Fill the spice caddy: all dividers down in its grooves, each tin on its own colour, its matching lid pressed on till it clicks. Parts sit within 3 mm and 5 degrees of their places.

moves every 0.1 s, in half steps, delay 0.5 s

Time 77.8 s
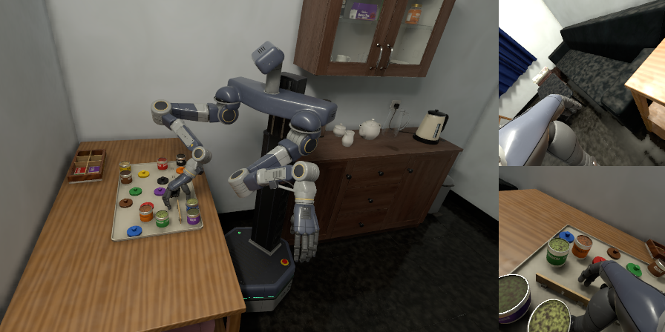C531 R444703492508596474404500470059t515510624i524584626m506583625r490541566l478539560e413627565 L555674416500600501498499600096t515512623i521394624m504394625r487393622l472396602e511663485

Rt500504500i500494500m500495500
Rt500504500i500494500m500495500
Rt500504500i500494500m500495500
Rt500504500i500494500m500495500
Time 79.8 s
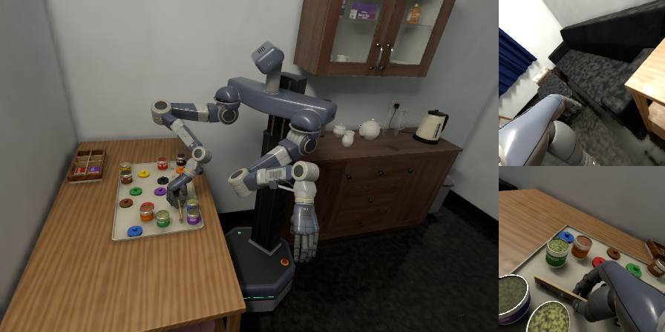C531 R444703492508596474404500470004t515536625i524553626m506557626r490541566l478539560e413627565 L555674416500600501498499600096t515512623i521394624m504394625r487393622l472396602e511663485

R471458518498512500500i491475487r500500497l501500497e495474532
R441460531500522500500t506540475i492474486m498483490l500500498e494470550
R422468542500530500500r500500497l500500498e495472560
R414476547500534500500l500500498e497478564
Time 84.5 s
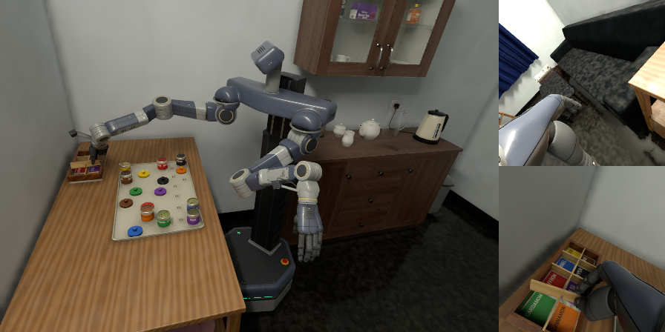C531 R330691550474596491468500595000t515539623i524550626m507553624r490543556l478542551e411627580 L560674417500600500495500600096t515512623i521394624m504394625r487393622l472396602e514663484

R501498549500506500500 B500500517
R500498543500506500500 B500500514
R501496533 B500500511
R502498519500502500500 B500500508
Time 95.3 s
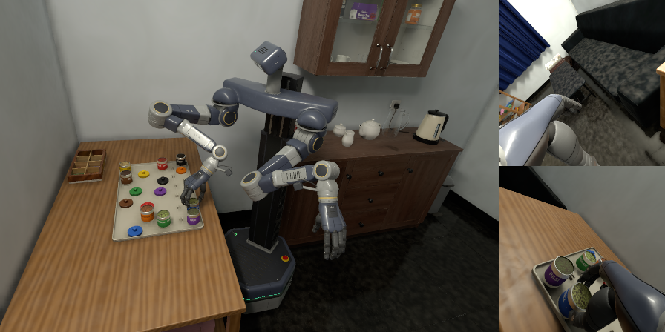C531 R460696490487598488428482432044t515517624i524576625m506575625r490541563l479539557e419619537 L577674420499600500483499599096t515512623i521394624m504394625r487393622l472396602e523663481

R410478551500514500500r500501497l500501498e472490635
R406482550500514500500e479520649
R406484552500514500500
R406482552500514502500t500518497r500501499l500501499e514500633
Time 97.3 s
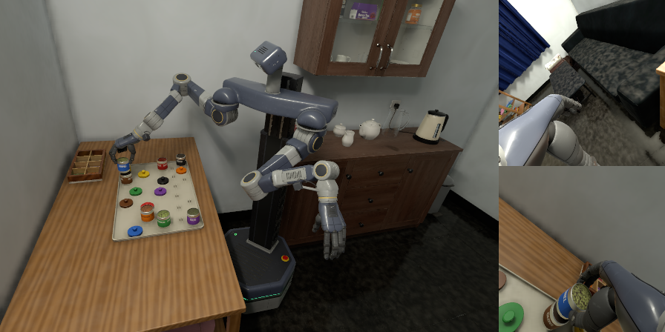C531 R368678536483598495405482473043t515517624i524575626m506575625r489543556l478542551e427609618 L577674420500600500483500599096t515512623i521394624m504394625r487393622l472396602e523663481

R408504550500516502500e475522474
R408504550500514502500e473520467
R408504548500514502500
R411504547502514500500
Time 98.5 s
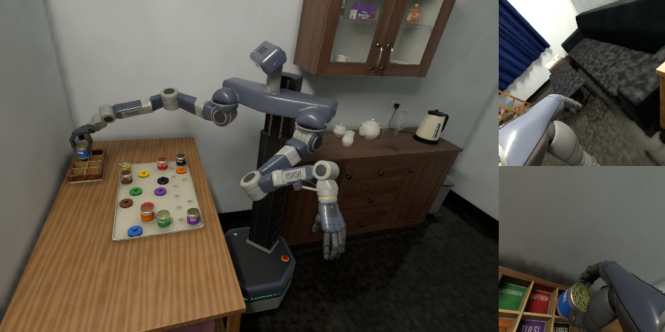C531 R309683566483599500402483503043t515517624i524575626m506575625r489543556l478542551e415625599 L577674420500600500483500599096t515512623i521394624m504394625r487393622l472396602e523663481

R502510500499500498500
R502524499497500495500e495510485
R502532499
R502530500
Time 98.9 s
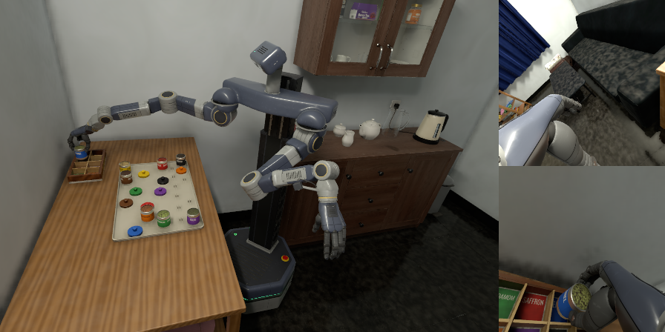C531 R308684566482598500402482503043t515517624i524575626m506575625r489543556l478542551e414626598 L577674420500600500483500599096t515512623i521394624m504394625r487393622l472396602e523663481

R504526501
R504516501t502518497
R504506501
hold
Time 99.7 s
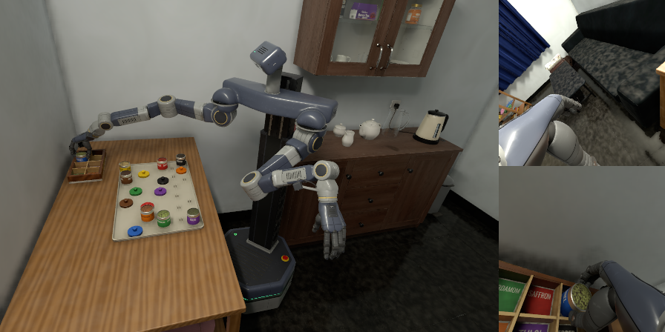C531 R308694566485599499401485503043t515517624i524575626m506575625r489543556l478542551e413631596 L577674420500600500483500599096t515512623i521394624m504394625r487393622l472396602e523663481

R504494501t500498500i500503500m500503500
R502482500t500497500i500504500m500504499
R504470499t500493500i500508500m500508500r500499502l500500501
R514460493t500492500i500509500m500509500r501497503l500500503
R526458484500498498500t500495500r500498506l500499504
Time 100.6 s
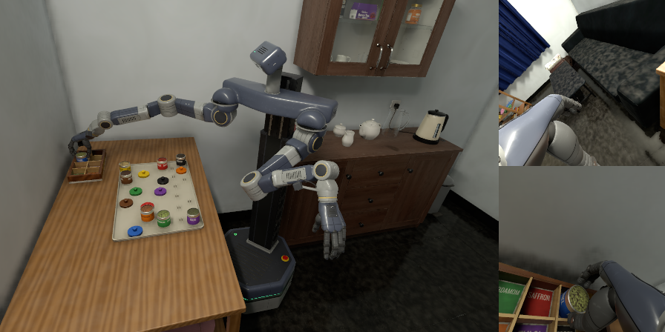C531 R308690566485599499401485503057t515510625i524582626m506582626r490542557l478542552e414627597 L577674420500600500483500599096t515512623i521394624m504394625r487393622l472396602e523663481

R588500433499490496500r500500502l500500501e506474508
R586500430501490496500r500500502e504478501
R586500432501490496500r500500502e501482496
R586500430499488496500r500500502l501499501e498486491
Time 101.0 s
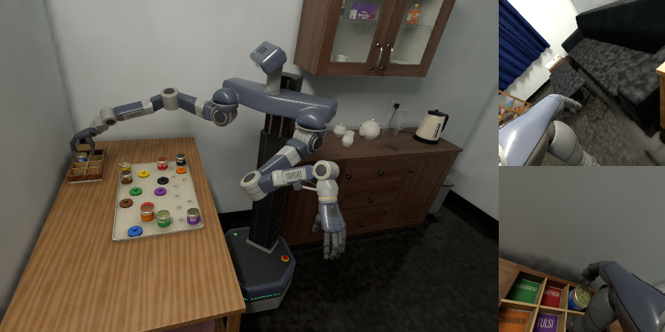C531 R320684557485599499401485498065t515507625i524587626m506587626r490540562l478540558e417619604 L577674420500600500483500599096t515512623i521394624m504394625r487393622l472396602e523663481

R586500432501488496500e495486485
R586500432501490496500e492490480
R586500430501490496500e490494475
R586498430501490496500e488492471
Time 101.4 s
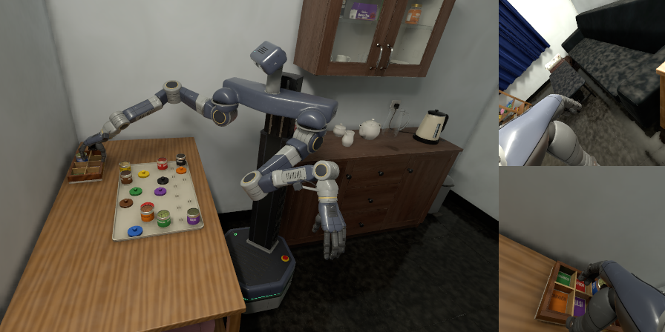C531 R339685542488599498401488491065t515507625i524587626m506587626r490540565l478540559e418613605 L577674420500600500483500599096t515512623i521394624m504394625r487393622l472396602e523663481

R586500432501490496500e486496464
R586500432501490496500e485500459
R586500430501490496500e483502451
R586500430501490496500e483502449
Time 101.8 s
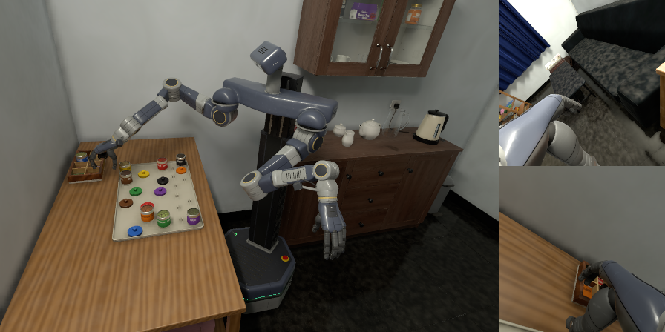C531 R357685527491600498402490483065t515507625i524587626m506587626r490540566l479539560e417611602 L577674420500600500483500599096t515512623i521394624m504394625r487393622l472396602e523663481

R586500432501490496500e485500443
R586500432500490498500e486502437
R586500432500490498500e488506429
R586500432501488496500e491510424
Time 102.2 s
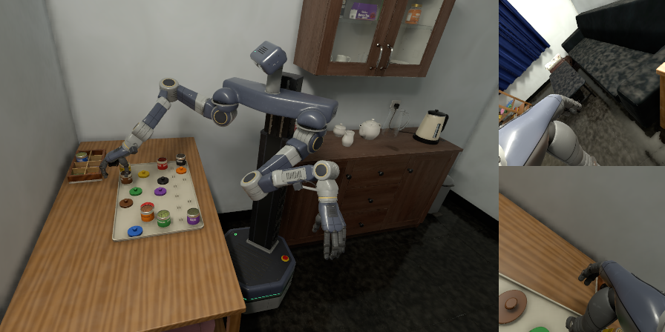C531 R376685512493600498403493476065t515507625i524587626m506587626r490540566l479539560e414610593 L577674420500600500483500599096t515512623i521394624m504394625r487393622l472396602e523663481

R586500432501488496500e497508419
R586500432501490496500e502508412
R586500432502490499500e507510409
R584500432502490499500e511514410
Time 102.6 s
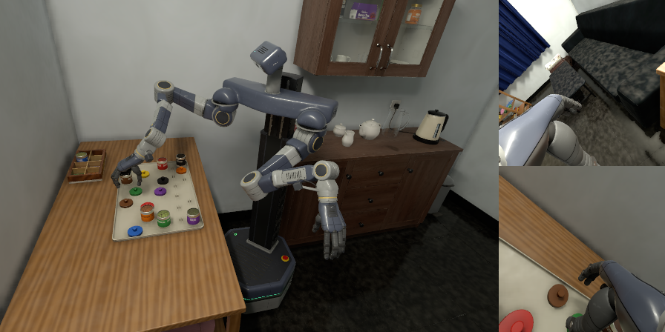C531 R395686497495600498405495468065t515507625i524587626m506587626r490540566l479539560e411611579 L577674420500600500483500599096t515512623i521394624m504394625r487393622l472396602e523663481

R581502435501490496500e516514417
R576504440501492496500e521514421
R558510456500494498500e519516439
R538514472500496500500e514514458
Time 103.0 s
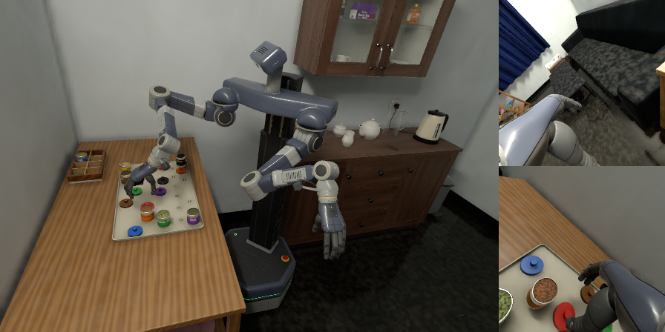C531 R414686482498600499408498461065t515507625i524587626m506587626r490540566l479539560e412612561 L577674420500600500483500599096t515512623i521394624m504394625r487393622l472396602e523663481

R519510488
hold
hold
hold
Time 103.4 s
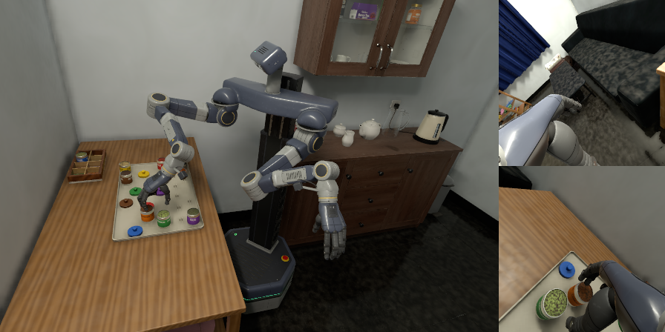C531 R431687468500600500411500454065t515507625i524587626m506587626r490540566l479539560e416615544 L577674420500600500483500599096t515512623i521394624m504394625r487393622l472396602e523663481

hold
hold
R500500502
hold
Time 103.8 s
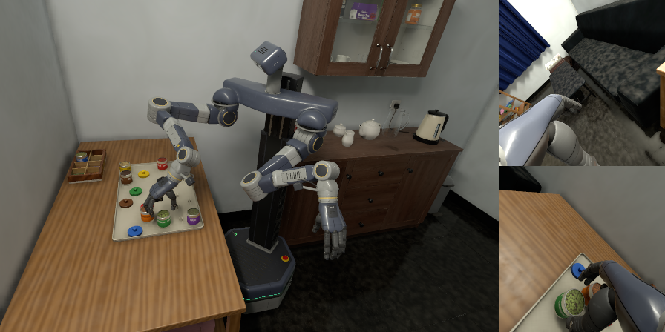C531 R435689466500600500411500453065t515507625i524587626m506587626r490540566l479539560e417616542 L577674420500600500483499599096t515512623i521394624m504394625r487393622l472396602e523663481

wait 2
R503502505500498500500
R506506508
R504516507
R503522503
R502526500
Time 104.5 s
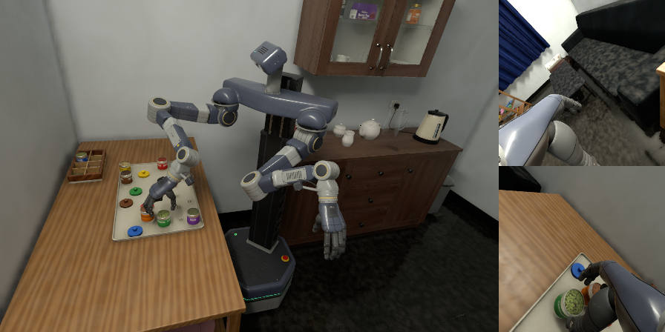C531 R434689466500600500411500453065t515507625i524587626m506587626r490540566l479539560e417616542 L577674420500600500483499599096t515512623i521394624m504394625r487393622l472396602e523663481

R501524502
R501514502
hold
hold
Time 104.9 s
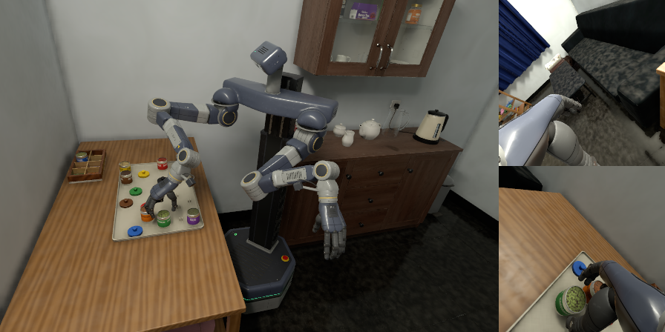C531 R435692467500600500412500453065t515507625i524587626m506587626r490540566l479539560e416618542 L577674420499600500483499599096t515512623i521394624m504394625r487393622l472396602e523663481

hold
Rt500508500i500492500m500492500
Rt500511500i500488500m500488500
Rt500511500i500488500m500488500
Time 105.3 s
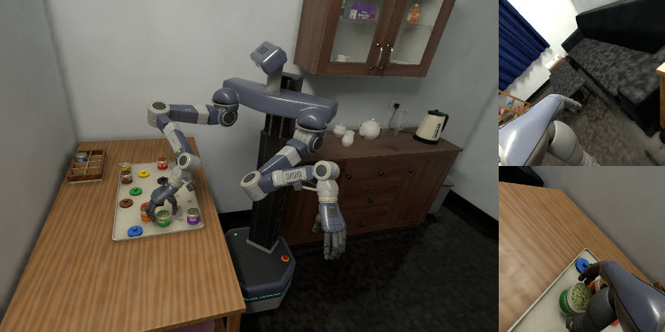C531 R435696467500600500412500453065t515507625i524587626m506587626r490540566l479539560e416621542 L577674420499600500483499599096t515512623i521394624m504394625r487393622l472396602e523663481

Rt500510500m500494500
Rt500498500i499499500m500499500
Rt500505499i499497499m500497499r500500499l500501499
Rt501511498i499493499m500493498r500500497l500500497
Rt501518497i499492499m500491498l501500497
R500486502m500492498r500500497l501500497
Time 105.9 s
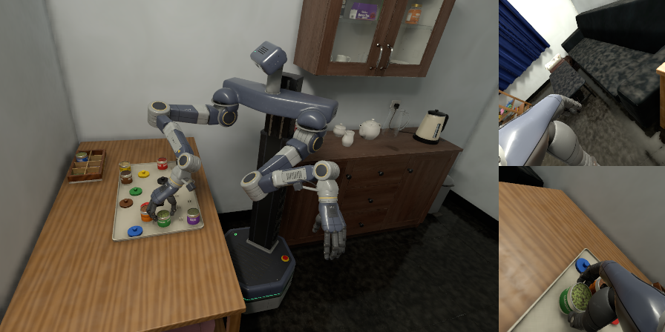C531 R435696467500600500412500453046t515516625i524576626m506576626r490540566l479539560e416621542 L577674420500600500483499599096t515512623i521394624m504394625r487393622l472396602e523663481

R500464502t501518497i499490499m500490498r500500497l501501497e498476508
R497438505499500498500i499490498m500490497e499462514
R492416508r500500497l500500498e496456526
R475414519500502500500r500501497l500500498e493456539
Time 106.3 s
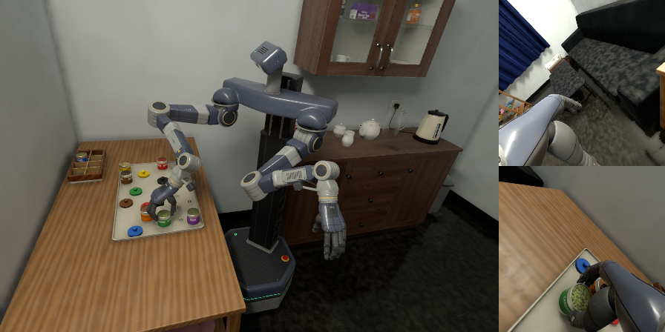C531 R435696467500600500412500453044t515516624i524575625m506575625r490540564l479539558e416621542 L577674420500600500483499599096t515512623i521394624m504394625r487393622l472396602e523663481

R451426532500504500500
R432450545500506500500r500501498l500501498e481500570
R418476552500508500500
R413492555500510500500r500501498l500501498
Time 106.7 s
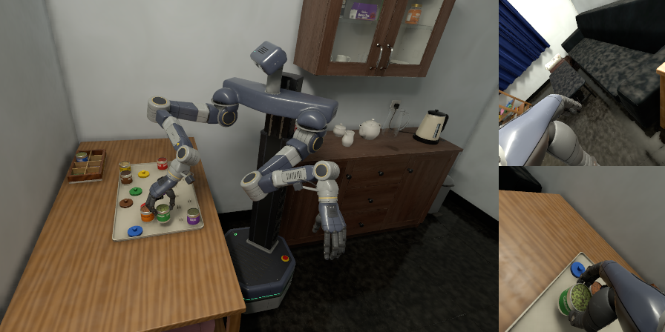C531 R434684467501600499412500453043t515516624i524574625m506574625r490540561l479540555e416613545 L577674420499600500483499599096t515512623i521394624m504394625r487393622l472396602e523663481

R412498557500510500500e487534573
R413500555500508500500
R412504557500508502500r499501499l500501499
R412504557500508502500e504508561
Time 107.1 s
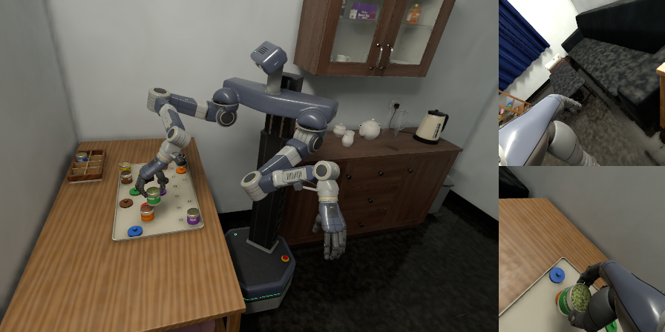C531 R420673476501600500410500457043t515516624i524574625m506574625r490541558l479540552e412611560 L577674420499600500483499599096t515512623i521394624m504394625r487393622l472396602e523663481

R413502555500510500500e506504553
R413502555500510500500e506508545
R415502556500508502500e507506541
R415504556500508502500e506510534
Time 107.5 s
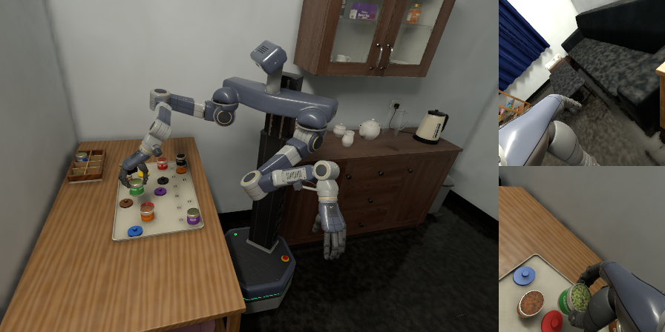C531 R400673488501600500407500463043t515516624i524574625m506574625r490542556l478541551e410617576 L577674420499600500483499599096t515512623i521394624m504394625r487393622l472396602e523663482

R415502556500508500500e506512528
R415502556500508500500e505510522
R415502556500510502500e504512517
R415502556500510502500e501510506
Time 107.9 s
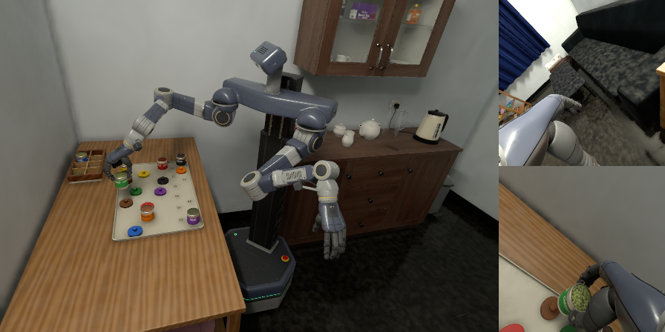C531 R380674500501600500405501469043t515516624i524574625m506574625r490542556l478542551e412618588 L577674420500600500483500599096t515512623i521394624m504394625r487393622l472396602e523663481

R413502553500508502500e501510504
R415504556500508502500e497512495
R415502556500510502500e495516488
R415502556500510500500e493514478
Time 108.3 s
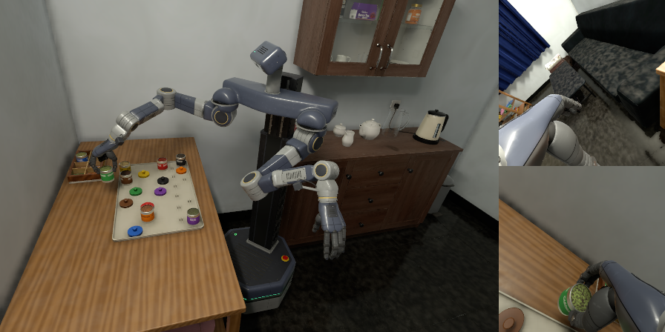C531 R360676512501600500403501476043t515516624i524574625m506574625r490542556l478542551e413620593 L577674420500600500483500599096t515512623i521394624m504394625r487393622l472396602e523663481

R415502554500508500500e491512469
R418508552501508502500e490518463
R425516548500508502500e492520457
R444526538500506502500
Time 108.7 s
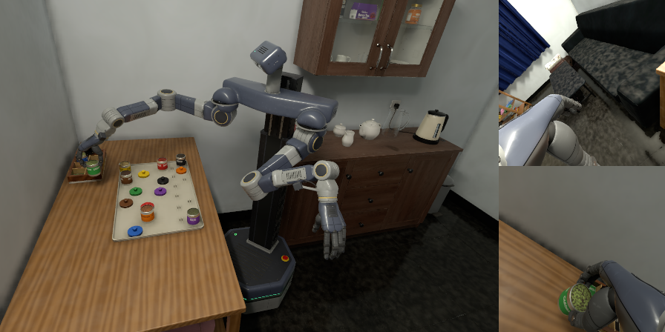C531 R340677523501600499402501482043t515516624i524574625m506574625r490542556l478542551e413623593 L577674420500600500483499599096t515512623i521394624m504394625r487393622l472396602e523663482

R468532523
R487526509
R500512502
hold
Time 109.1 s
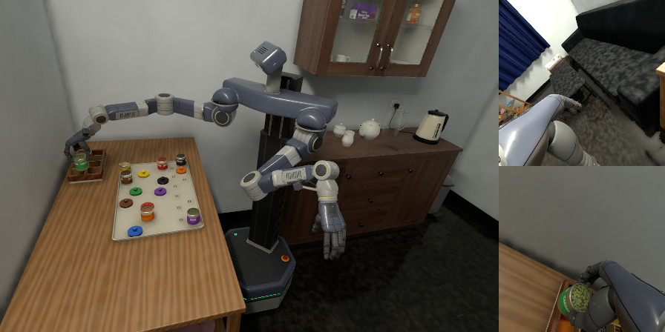C531 R322679535501600500401501488043t515516624i524574625m506574625r490542556l478542551e411626586 L577674420500600500483500599096t515512623i521394624m504394625r487393622l472396602e523663481

hold
hold
hold
hold
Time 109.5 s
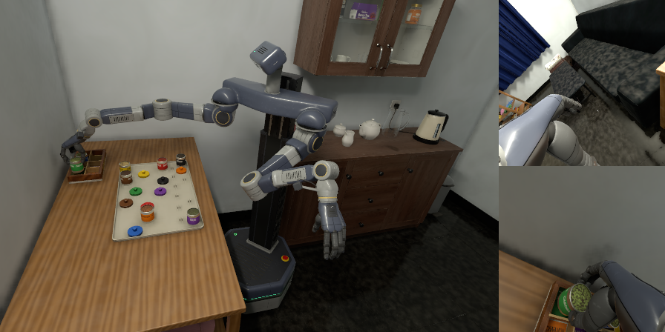C531 R317685538501600500401501489043t515516624i524574625m506574625r490542556l478542551e410630582 L577674420500600500483500599096t515512623i521394624m504394625r487393622l472396602e523663481

R506496499
hold
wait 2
R501498504499502498500
R501500506t500518497i500492499m499491498r500501500
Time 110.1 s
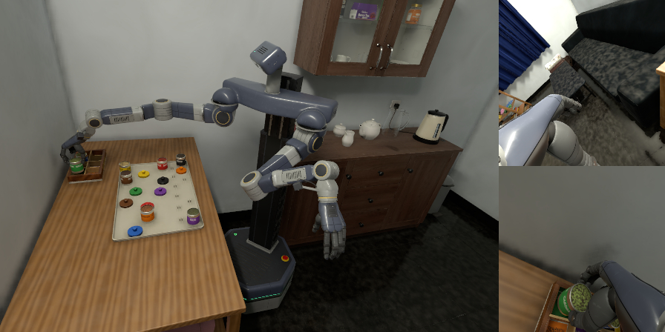C531 R317685537500600500401500489043t515516624i524574625m506574625r490542556l478542551e410630582 L577674420500600500483500599096t515512623i521394624m504394625r487393622l472396602e523663481

R501508504
R501518502
R504526501
R504528499
R502524500
